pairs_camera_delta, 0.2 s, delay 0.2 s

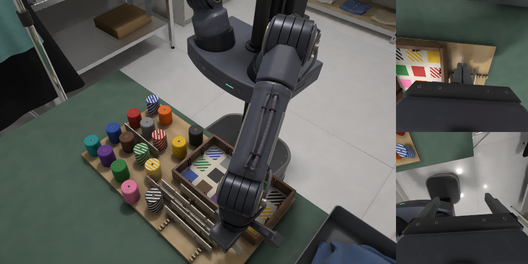R -206 -440 1067, 1 65 76, -66 -56 49, 110. L 79 257 720, 2 65 76, -69 56 -46, 1. Base. Camera 780, -1 -65 -76

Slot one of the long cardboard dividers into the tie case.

R: position x=+0 y=+0 z=+0 rotation rx=-0.1 ry=+0.0 rz=+0.0 | L: position x=+13 y=-48 z=-35 rotation rx=-0.1 ry=-0.1 rz=+0.0 grip=-1 | base forward=+0 left=+0 turn_left=+0.0
